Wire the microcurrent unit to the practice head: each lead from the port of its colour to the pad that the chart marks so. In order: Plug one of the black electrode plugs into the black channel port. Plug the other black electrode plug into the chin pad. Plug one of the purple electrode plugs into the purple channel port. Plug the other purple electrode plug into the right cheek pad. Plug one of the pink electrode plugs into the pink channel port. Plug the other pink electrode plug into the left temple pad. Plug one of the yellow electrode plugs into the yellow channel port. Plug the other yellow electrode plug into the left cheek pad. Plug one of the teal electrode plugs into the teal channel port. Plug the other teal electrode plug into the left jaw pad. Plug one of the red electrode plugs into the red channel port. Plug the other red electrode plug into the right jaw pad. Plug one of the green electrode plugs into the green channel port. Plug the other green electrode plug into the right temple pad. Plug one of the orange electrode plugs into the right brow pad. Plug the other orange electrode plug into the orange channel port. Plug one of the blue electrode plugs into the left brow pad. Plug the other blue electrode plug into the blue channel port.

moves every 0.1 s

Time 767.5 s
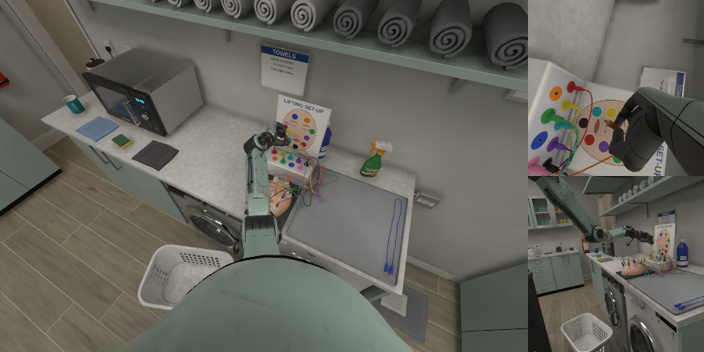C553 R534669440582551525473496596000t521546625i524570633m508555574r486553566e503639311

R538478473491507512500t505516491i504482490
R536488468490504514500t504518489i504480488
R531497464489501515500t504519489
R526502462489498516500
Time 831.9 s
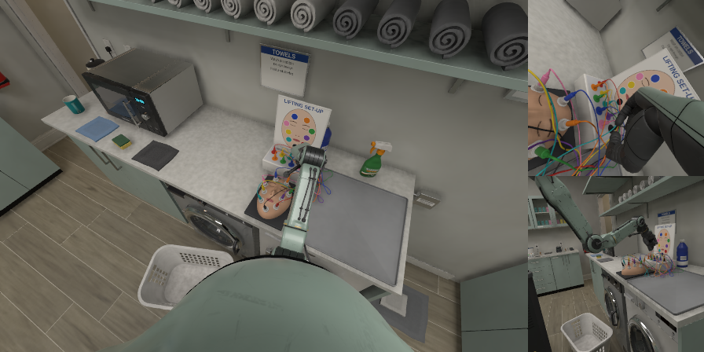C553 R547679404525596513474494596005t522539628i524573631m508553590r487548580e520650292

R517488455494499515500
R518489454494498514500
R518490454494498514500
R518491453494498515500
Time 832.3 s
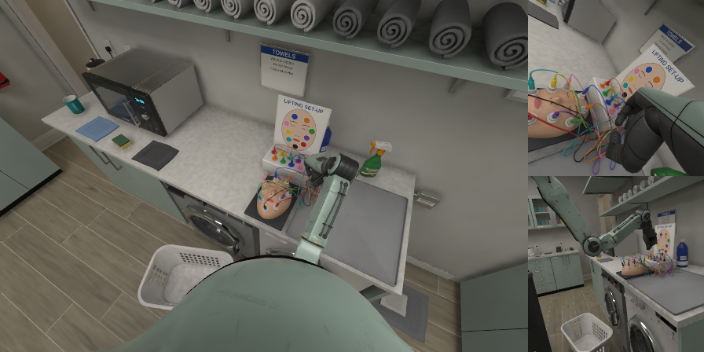C553 R554674384504600506473495596005t522539628i524573631m508553590r487548580e526653284

R518492453494498515500
R518493454494498515500
R517495454494498515500
R516499458494498513500
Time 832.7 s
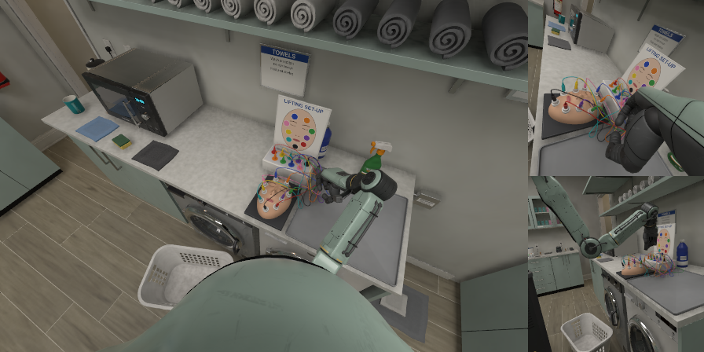C553 R561671363482598499471496595005t522539628i524573631m508553590r487548580e532653278

R514502465495499511500
R508502480497499507500
R502502494
hold
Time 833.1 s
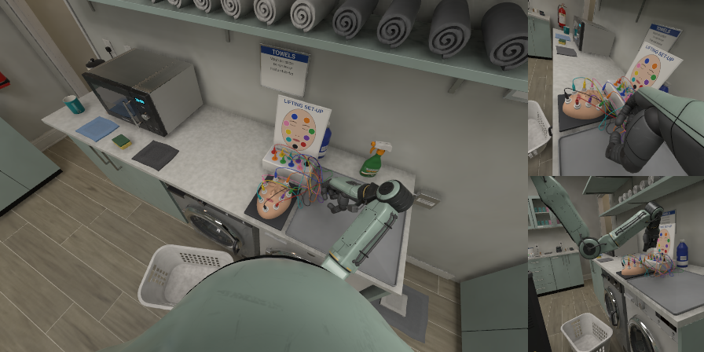C553 R563672356474597496470496595005t522539628i524573631m508553590r487548580e535653275

R500501501499500500500
R500500500
hold
Rt500498500i500502500
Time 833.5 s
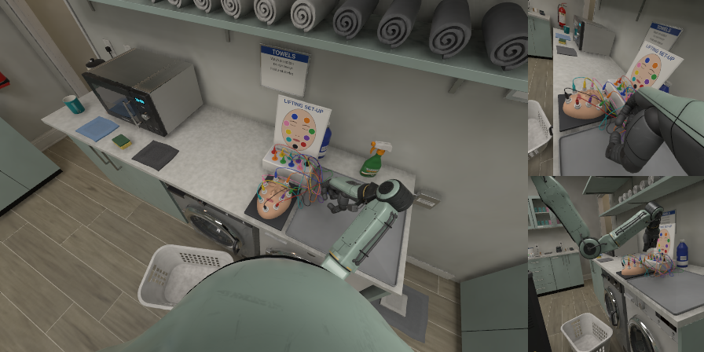C553 R563672356474597495470497595005t522539628i524573631m508553590r487548580e535653276

Rt500494500i499506500
Rt500491501i499509500
Rt500490501i499510500
Rt500489501i499510500
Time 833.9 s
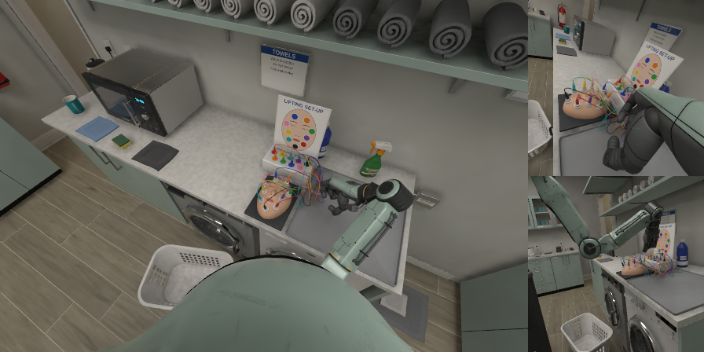C553 R563672356474597495470497595020t522529629i523584631m508553590r487548580e536653276

Rt499489504i498510504
hold
Rt499496503
Ri500501501
Rt499500501
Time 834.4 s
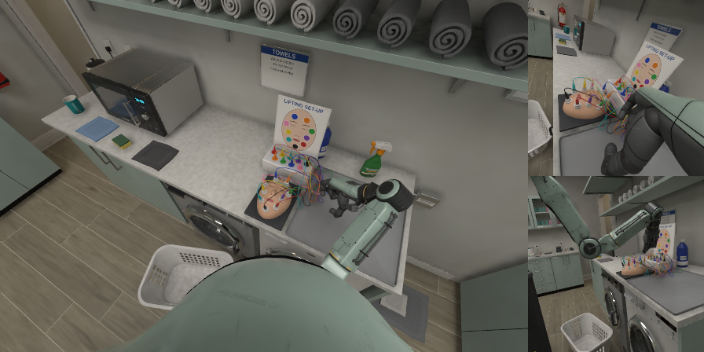C553 R563672356474597495470497595034t521520633i521592635m508553590r487548580e536653276

hold
hold
hold
Rt501500500
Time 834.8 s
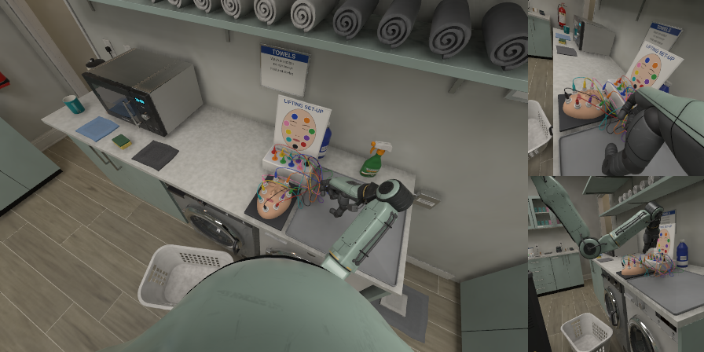C553 R563672356474597495470497595034t520520634i521593635m508553590r487548580e536653276

hold
hold
hold
hold
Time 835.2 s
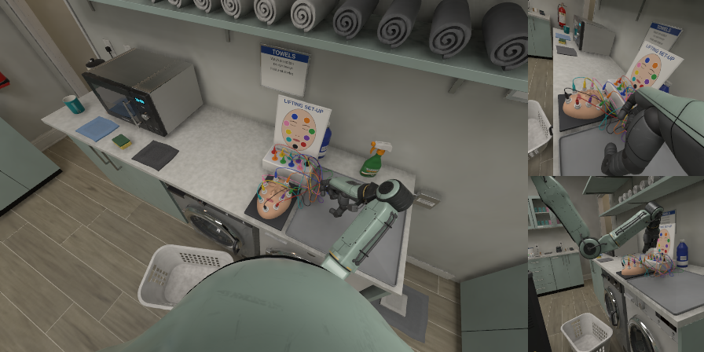C553 R563672356474597495470497595034t521520634i521593635m508553590r487548580e536653276

done
